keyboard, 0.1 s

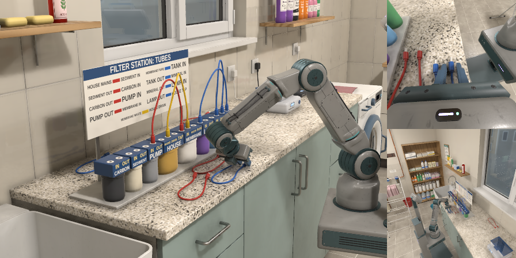R 167 602 1756, 42 63 65, 84 0 -55, 24. Base. Camera 1523, -1 26 96, 100 2 0

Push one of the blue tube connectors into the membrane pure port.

> x24
